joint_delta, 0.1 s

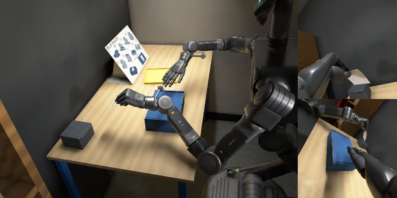R joints 48 62 -45 110 96 -58 -32, 447 -207 903, 7 16 -98, 42 89 17, 30, tips 56 103 74, 27 144 97, 4 153 102, -18 144 98, -40 122 86. L joints 34 13 -29 100 -44 -46 68, 655 149 1008, 88 2 -47, -45 -23 -86, 0, tips 14 -43 123, 17 -51 125, 6 -45 63, -10 -43 56, -22 -42 51. Torso joints 264. Base. Camera 186 975 1649, 29 -77 -57, -95 -30 -9

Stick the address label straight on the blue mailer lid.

Rt500500500i500499500m500500500l500500500 L487500430552448421532500t505472485i506531482m500500500r500500500l501501501 B500500500
